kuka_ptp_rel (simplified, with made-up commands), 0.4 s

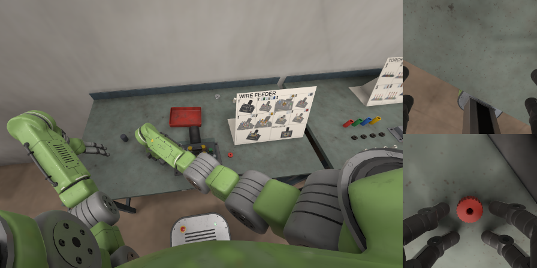R joints -43 32 15 35 150 98 -37, 475 164 16, 0 0 -100, -64 -76 0, 41, tips 18 -29 146, 18 28 146, -18 21 146, -18 -20 146. L joints 34 -20 81 51 120 148 -155, 419 423 205, 0 0 -100, 49 -87 0, 126, tips 18 74 147, 18 -74 147, -18 -74 147, -18 74 147. Torso joints 843. Base. Head -8 58. Camera 102 -7 825, 52 -8 -85, -14 -99 0

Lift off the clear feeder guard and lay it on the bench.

R: GRIP(35.4)
R: SET_thumb({thumb_x 0.0, thumb_y 3.0, thumb_z 0.5})
R: SET_index({index_x 0.0, index_y -2.7, index_z 1.2})
R: SET_middle({middle_x 0.0, middle_y 0.9, middle_z 1.2})
R: SET_ring({ring_x 0.0, ring_y -1.7, ring_z 0.9})
